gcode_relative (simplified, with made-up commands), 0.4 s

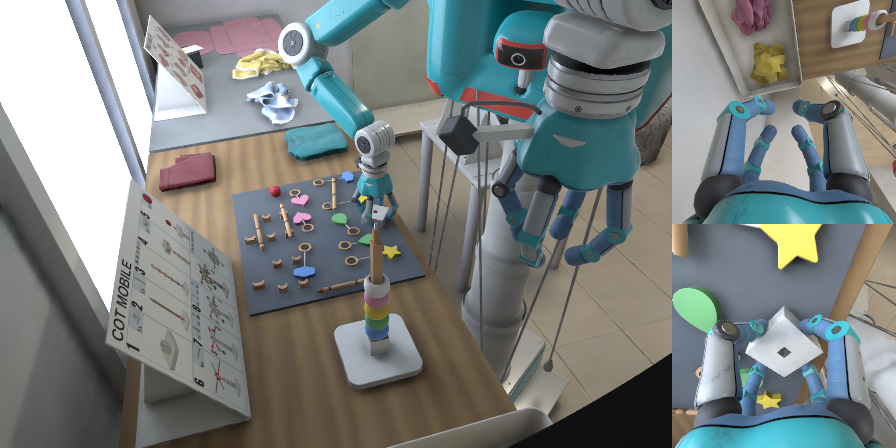R 193 -271 26, 0 0 -100, -36 93 0, 46, tips 0 -30 122, 29 0 122, 0 29 122, -29 0 122. L 604 256 495, 0 0 -100, 0 -100 0, 30, tips 0 22 123, 22 0 123, 0 -22 123, -22 0 123. Base. Camera 946 348 771, -55 -56 -62, -68 73 -6

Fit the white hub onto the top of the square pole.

T1 G91 G1 X6.2 Y5.4 Z35.7 A0.1 B0.1 C2.8 S30.8
T2 G91 G1 X0.0 Y0.0 Z0.0 A0.0 B0.0 C0.0 S30.2
